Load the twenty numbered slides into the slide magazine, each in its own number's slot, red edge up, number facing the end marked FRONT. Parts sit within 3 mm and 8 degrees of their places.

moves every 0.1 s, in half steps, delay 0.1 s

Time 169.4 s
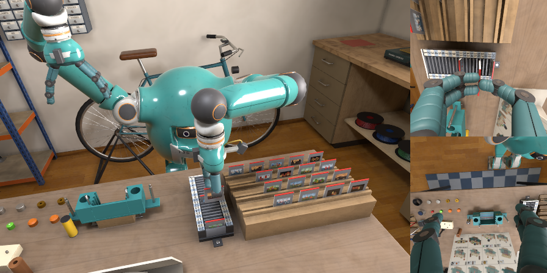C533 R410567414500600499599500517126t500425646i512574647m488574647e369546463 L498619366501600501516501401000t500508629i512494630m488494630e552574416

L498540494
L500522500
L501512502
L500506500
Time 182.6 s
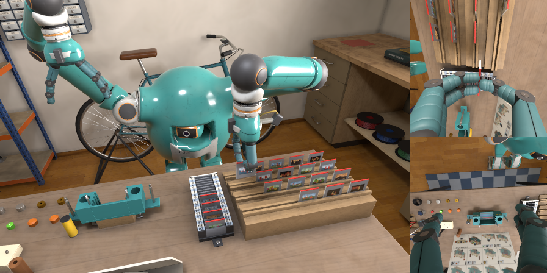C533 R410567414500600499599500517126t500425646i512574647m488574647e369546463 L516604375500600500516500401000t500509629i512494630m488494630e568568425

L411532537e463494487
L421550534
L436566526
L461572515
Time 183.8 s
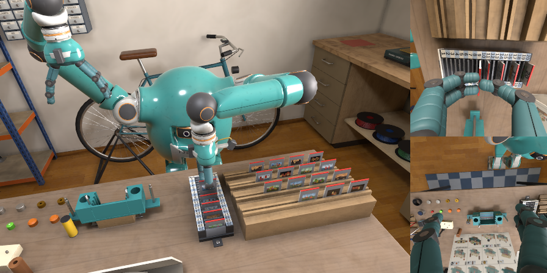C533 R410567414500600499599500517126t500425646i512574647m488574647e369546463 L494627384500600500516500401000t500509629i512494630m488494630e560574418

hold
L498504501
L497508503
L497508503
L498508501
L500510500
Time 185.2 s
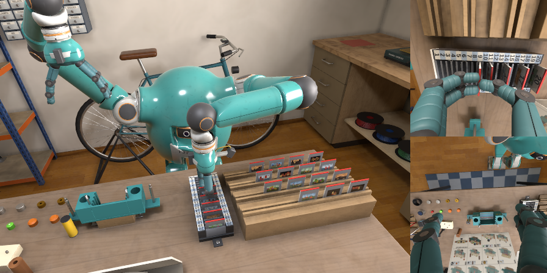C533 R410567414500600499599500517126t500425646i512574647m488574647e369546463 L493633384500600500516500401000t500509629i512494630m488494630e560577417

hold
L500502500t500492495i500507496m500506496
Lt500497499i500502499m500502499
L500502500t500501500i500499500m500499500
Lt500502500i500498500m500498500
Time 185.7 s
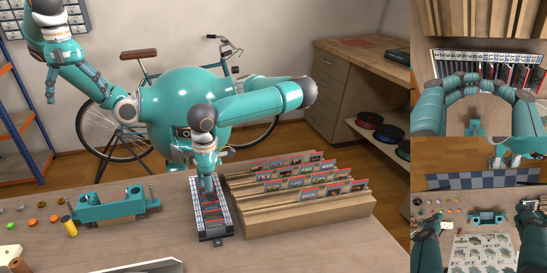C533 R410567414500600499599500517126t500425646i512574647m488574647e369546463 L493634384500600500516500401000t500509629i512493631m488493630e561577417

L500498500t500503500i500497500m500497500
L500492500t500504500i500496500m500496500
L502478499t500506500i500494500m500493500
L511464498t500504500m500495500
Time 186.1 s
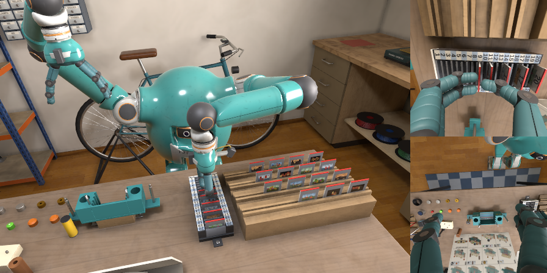C533 R410567414500600499599500517126t500425646i512574647m488574647e369546463 L493632384500600500516500401007t500513629i512489631m488490631e560577417

L540456497
L571454494
L591464493i500499500m500499500
L601476492
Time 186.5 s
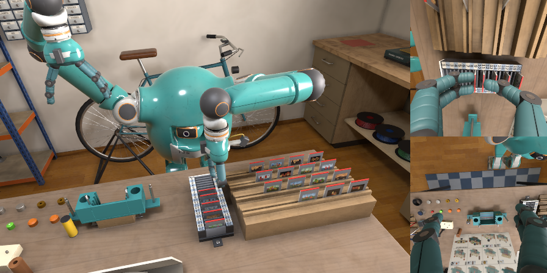C533 R410567414500600499599500517126t500425646i512574647m488574647e369546463 L504623383500600500516500401014t500516629i512486631m488486631e566574421

L606486491e566500541
L604492490e563502543
L598500492e555506540
L589506493
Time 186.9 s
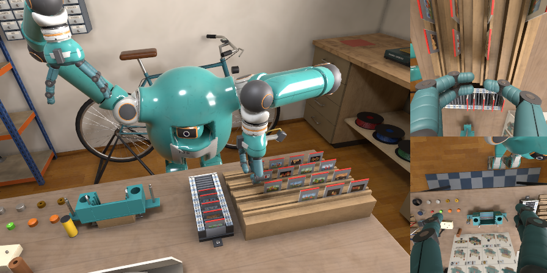C533 R410567414500600499599500517126t500425646i512574647m488574647e369547463 L527620381500600500516500401014t500517629i512485631m488485631e581574429

L561508495
L533510498
L513510500
L504508499
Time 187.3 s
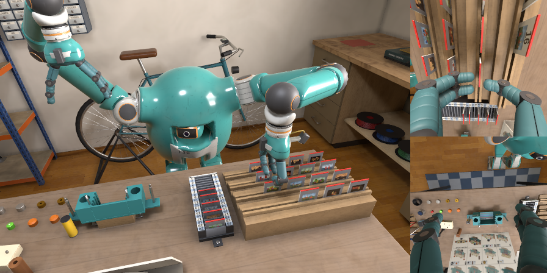C533 R410567414500600499599500517126t500425646i512574647m488574647e369547463 L539622381500600500516500401014t500517629i512485631m488485631e588576435

hold
L497502500
L497502500
hold
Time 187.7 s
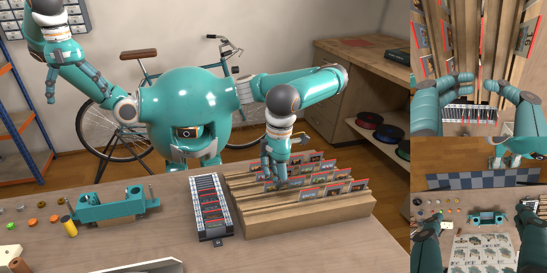C533 R410567414500600499599500517126t500425646i512574647m488574647e369547463 L539623380500600500516500401014t500517629i512485631m488485631e589576435

hold
hold
L500514500t500495500i500505500m500505500
L500524500
L502522499t500495500i500505500m500505500
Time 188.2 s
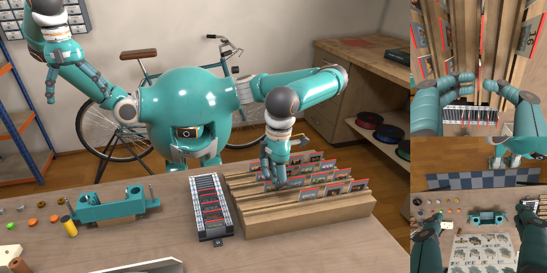C533 R410567414500600499599500517126t500425646i512574647m488574647e369547463 L539625381500600500516500401010t500514629i512487631m488487631e589577435

L500510500t500496500i500505500m500505500
L500504500t500497500i500505500m500505500
Lt500496500i500505500m500505500
Lt500499499i500502499m500501499
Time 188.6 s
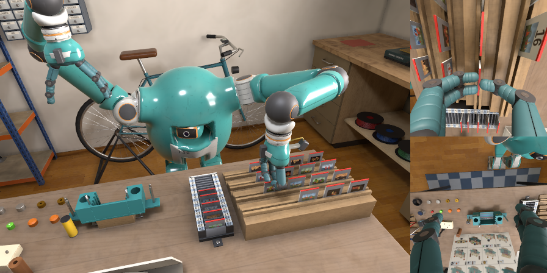C533 R410567414500600499599500517126t500425646i512574647m488574647e369547463 L539627380500600500516500401000t500510630i512493631m488492631e589578435

L500498500t500495495i500504496m500504496
L500486500t500491492i500508494m500507494
L497470500t500490493m500508495
L484456500t500490494i500509495m500508496
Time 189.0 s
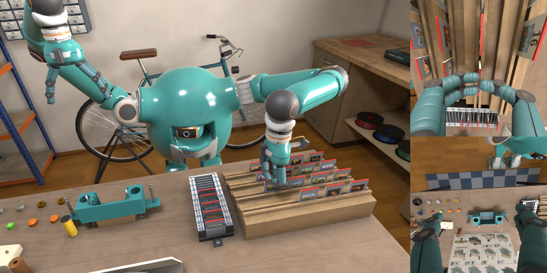C533 R410567414500600499599500517126t500425646i512574647m488574647e369547463 L539625380500600500516500401000t500509628i512494630m488493629e589578435

L467450502
L436456502
L408466503
L392480503e431476462
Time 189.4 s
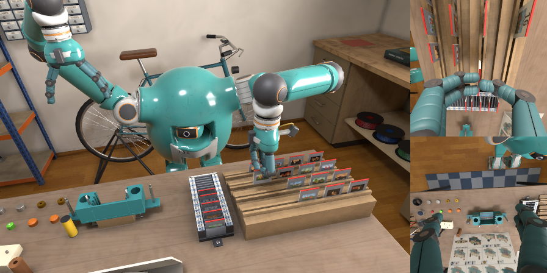C533 R410567414500600499599500517126t500425646i512574647m488574647e369547463 L529616381500600500516500401000t500509628i512494630m488493630e583574432

L389494503e426478463
L391506502
L396520502
L418536502
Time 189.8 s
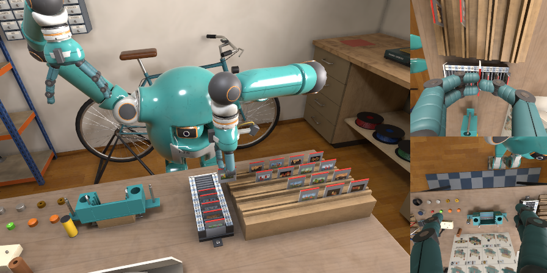C533 R410567414500600499599500517126t500425646i512574647m488574647e369546463 L505615381500600500516500401000t500509628i512494630m488493630e567569423

L444548503
L473546502
L491536502
L500522500
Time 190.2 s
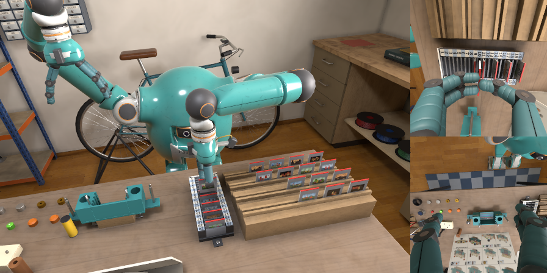C533 R410567414500600499599500517126t500425646i512574647m488574647e369546463 L494624381500600500516500401000t500509628i512494630m488493630e559573418

L502512499
hold
L500502500
hold
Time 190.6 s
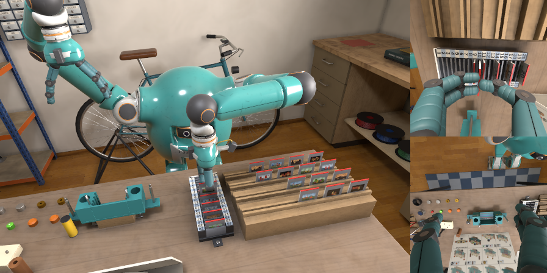C533 R410567414500600499599500517126t500425646i512574647m488574647e369546463 L494627381500600500516500401000t500509628i512494630m488493630e559574418

hold
L500508500
L498514501
L498516501
L500514500
L500516500
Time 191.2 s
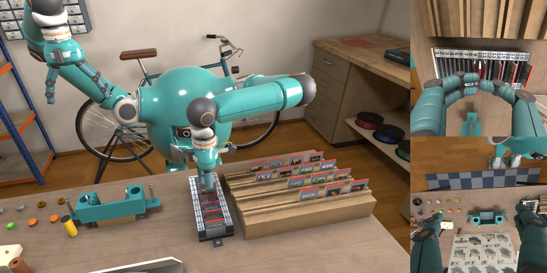C533 R410567414500600499599500517126t500425646i512574647m488574647e369546463 L494629381500600500516500401000t500509628i512494630m488493630e559575417

L500518500
L500516500
L500512500
L500508500
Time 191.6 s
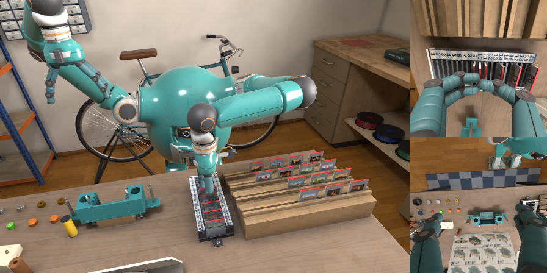C533 R410567414500600499599500517126t500425646i512574647m488574647e369546463 L494633381500600500516500401000t500509628i512494630m488493630e560577417

hold
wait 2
Lt500495497i500505497m500504498
L500502500t500500499i500501500m500501500
Lt500502500i500499500m500499500
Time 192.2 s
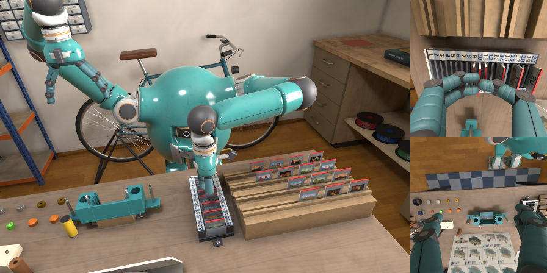C533 R410567414500600499599500517126t500425646i512574647m488574647e369546463 L494634381500600500516500401000t500509628i512494630m488493630e560577417

Lt500503500i500497500m500497500
L502498499t500503500i500496500m500496500
L502492499t500505500i500492500m500493500
L503478500
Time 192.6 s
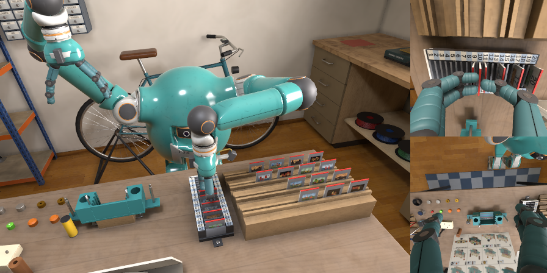C533 R410567414500600499599500517126t500425646i512574647m488574647e369546463 L494634381500600500516500401004t500512629i512491630m488491630e560578417

L510464505t500502501
L539456514t500501501i500499501
L568456524m500499501
L589466529
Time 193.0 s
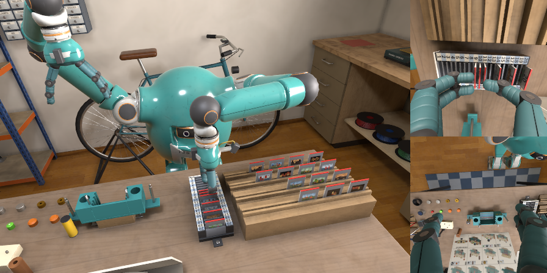C533 R410567414500600499599500517126t500425646i512574647m488574647e369546463 L498627383500600500516500401013t500516629i512485630m488485630e563575419

L598480534e584492552
L599492536e585496559
L598500534
L593512531
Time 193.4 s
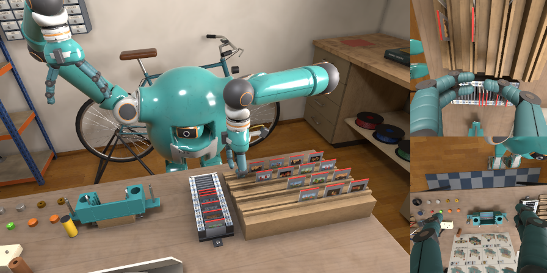C533 R410567414500600499599500517126t500425646i512574647m488574647e369547463 L518622390500600499516499401014t500516630i512485631m488485631e581573430

L582518528
L554522520
L526520509
L507516502
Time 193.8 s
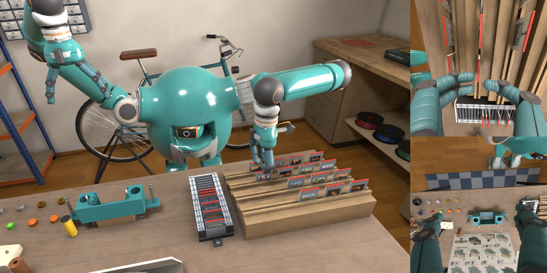C533 R410567414500600499599500517126t500425646i512574647m488574647e369546463 L535625396500600500516500401014t500516630i512485631m488485631e594576441

L500510500
hold
L500502500
hold
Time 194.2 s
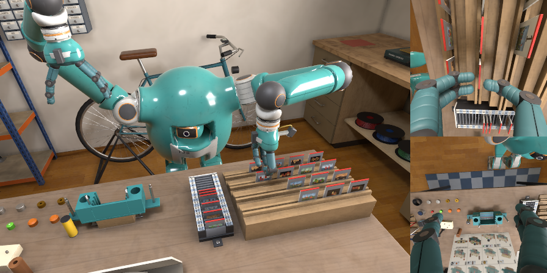C533 R410567414500600499599500517126t500425646i512574647m488574647e369546463 L536628396500600500516500401014t500516630i512485631m488485631e595577442

hold
hold
L502514499t500495500i500505500m500505500
L503524497
L502522499t500495500i500505500m500505500
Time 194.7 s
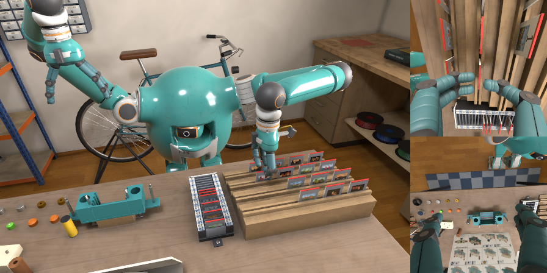C533 R410567414500600499599500517126t500425646i512574647m488574647e369546463 L536629396500600500516500401012t500515630i512486631m488486631e595578442

L500510500t500496500i500506500m500506500
L500504500t500496500i500505500m500505500
Lt500496500i500505500m500505500
Lt500497497i500503497m500503497
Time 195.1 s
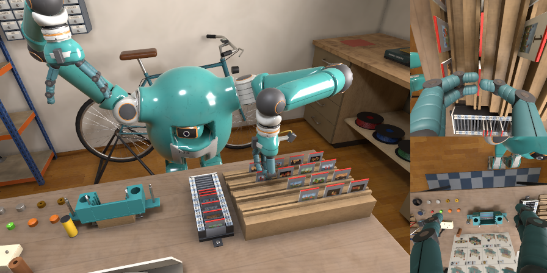C533 R410567414500600499599500517126t500425646i512574647m488574647e369546463 L536632396500600500516500401000t500510630i512493631m488492631e596579441

L500498500t500493494i500506495m500506495
L500486500t500490491i500509493m500508493
L499468498t500490493i500508495m500508495
L493450495i500509495m500509496e486478496
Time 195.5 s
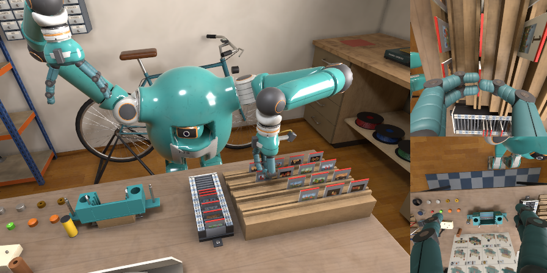C533 R410567414500600499599500517126t500425646i512574647m488574647e369546463 L536631396500600500516500401000t500509628i512494630m488493630e595578442

L485436486t500490494e478472490
L466432466e456468470
L443436446
L427452433
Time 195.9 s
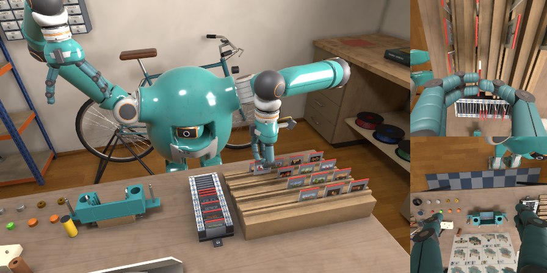C533 R410567414500600499599500517126t500425646i512574647m488574647e369547463 L533618392500600500516500401000t500509629i512494630m488494630e590573438

L421468426
L420486421
L420500421
L421516423
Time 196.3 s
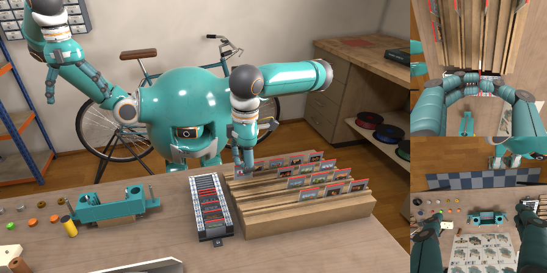C533 R410567414500600499599500517126t500425646i512574647m488574647e369547463 L516610377500600501516501401000t500509629i512494630m488494630e570570425

L425530428
L441552443
L461566460
L483558480
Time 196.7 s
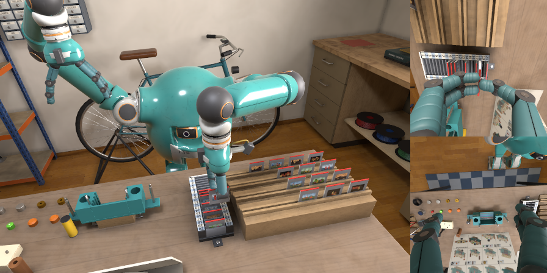C533 R410567414500600499599500517126t500425646i512574647m488574647e369547463 L500617362500600501516501401000t500509629i512494630m488494630e550574415

L495542494
L500526500
L501514502
hold
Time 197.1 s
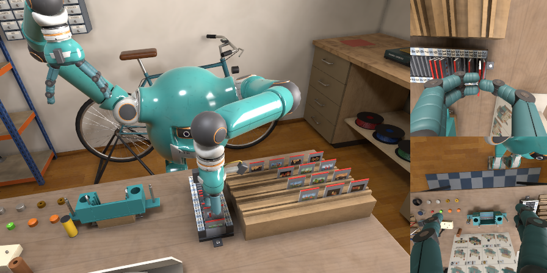C533 R410567414500600499599500517126t500425646i512574647m488574647e369547463 L498626359500600500516500401000t500509629i512494630m488494630e548579413

L502502499
hold
hold
hold
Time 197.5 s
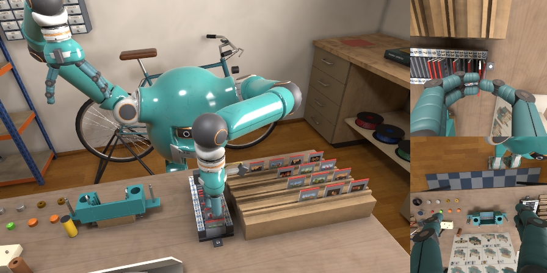C533 R410567414500600499599500517126t500425646i512574647m488574647e369547463 L498627359500600500516500401000t500509629i512494630m488494630e549579413

L498506501
L498512501
L498514501
L500512500
L500516500
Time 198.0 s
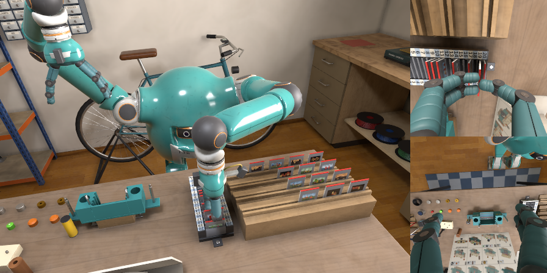C533 R410567414500600499599500517126t500425646i512574647m488574647e369547463 L498629359500600500516500401000t500509629i512494630m488494630e549580413

L500518500
L502516499
L502512499
L500508500
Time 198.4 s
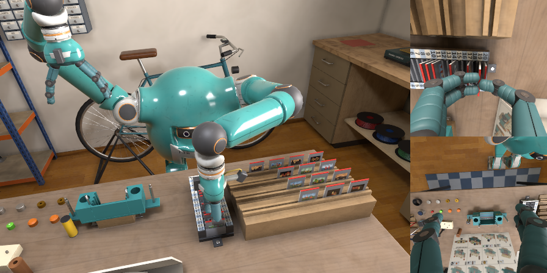C533 R410567414500600499599500517126t500425646i512574647m488574647e369547463 L498633359500600500516500401000t500509629i512494630m488494630e550582413

hold
hold
hold
L500502500t500495497i500505498m500505498
Lt500500501i500501500m500501500
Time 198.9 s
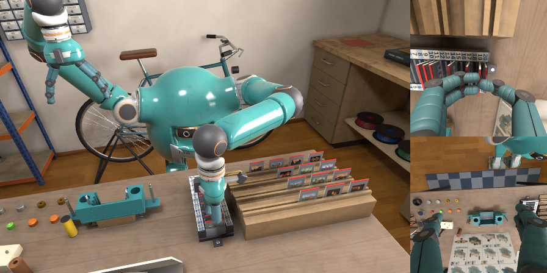C533 R410567414500600499599500517126t500425646i512574647m488574647e369547463 L498634359500600500516500401000t500509629i512494630m488494630e550582412

Lt500502500i500499500m500499500
Lt500503499i500497499m500497499
L500500500t500504499i500496499m500496499
L500494500t500506500i500493500m500493500
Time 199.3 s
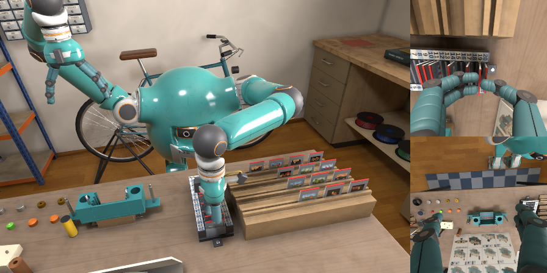C533 R410567414500600499599500517126t500425646i512574647m488574647e369547463 L498634359500600500516500401003t500512629i512492630m488492630e550582412

L503478503t500504500
L505464509e505476509
L522456531t500500501e535468520
L538452557t500500501
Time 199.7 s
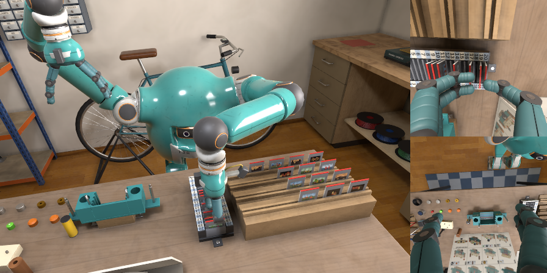C533 R410567414500600499599500517126t500425646i512574647m488574647e369547463 L499628361500600500516500401013t500516629i512485631m488486631e551580413

L553462574
L557474582
L559486587
L559492587
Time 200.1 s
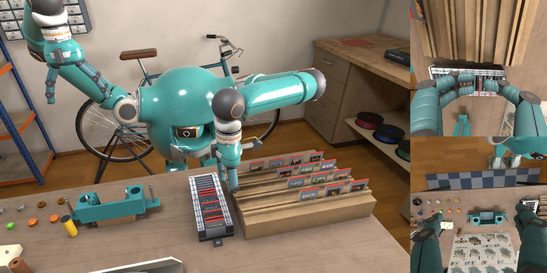C533 R410567414500600499599500517126t500425646i512574647m488574647e369546463 L510621377500600499516499401014t500516630i512485631m488485631e567574421

L559500587
L559506587
L559514587e570500564
L557522585
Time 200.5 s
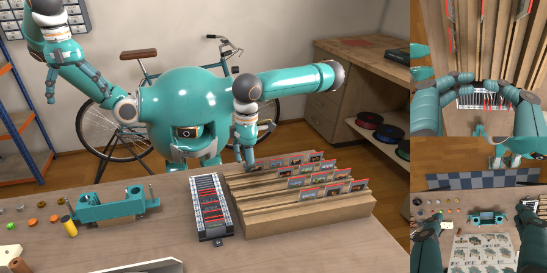C533 R410567414500600499599500517126t500425646i512574647m488574647e369546463 L523621396500600499516499401014t500516630i512485631m488485631e585573433

L549532576
L541540560
L524538534
L509528513
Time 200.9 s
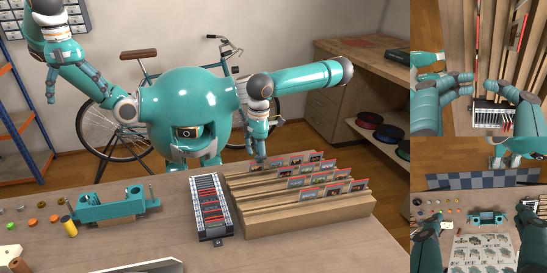C533 R410567414500600499599500517126t500425646i512574647m488574647e369547463 L533629411500600499516499401014t500516630i512485631m488485631e598575446

L503518503
L500510500
hold
L500502500
